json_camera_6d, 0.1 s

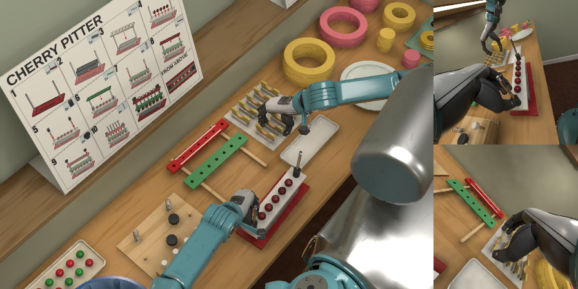R 164 -50 1596, -3 57 82, -83 -47 29, 52, tips 15 13 124, 24 80 126, 6 81 126. L 88 185 1429, 26 54 80, -16 84 -51, 23, tips 14 -27 125, 24 -65 126, 6 -66 125. Base. Camera 1383, 0 -58 -82
{"right": {"position": [0.164, -0.050, 1.596], "rotation": [-0.557, 0.675, -0.485, -0.830, -0.475, 0.293], "gripper": 0.052, "thumb": [0.015, 0.013, 0.124], "index": [0.024, 0.080, 0.126], "middle": [0.006, 0.081, 0.126]}, "left": {"position": [0.088, 0.185, 1.429], "rotation": [0.951, -0.007, -0.309, -0.160, 0.844, -0.511], "gripper": 0.023, "thumb": [0.014, -0.027, 0.125], "index": [0.024, -0.065, 0.126], "middle": [0.006, -0.066, 0.125]}, "base": [0.000, 0.000, 0.000]}

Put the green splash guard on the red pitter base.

{"right": {"position": [0.114, -0.028, 1.598], "rotation": [-0.592, 0.659, -0.464, -0.806, -0.500, 0.318], "gripper": 0.052, "thumb": [0.015, 0.014, 0.124], "index": [0.024, 0.080, 0.126], "middle": [0.006, 0.081, 0.126]}, "left": {"position": [0.067, 0.178, 1.418], "rotation": [0.950, -0.007, -0.311, -0.161, 0.844, -0.511], "gripper": 0.028, "thumb": [0.015, -0.025, 0.125], "index": [0.024, -0.069, 0.126], "middle": [0.006, -0.068, 0.125]}, "base": [0.000, 0.000, 0.000]}
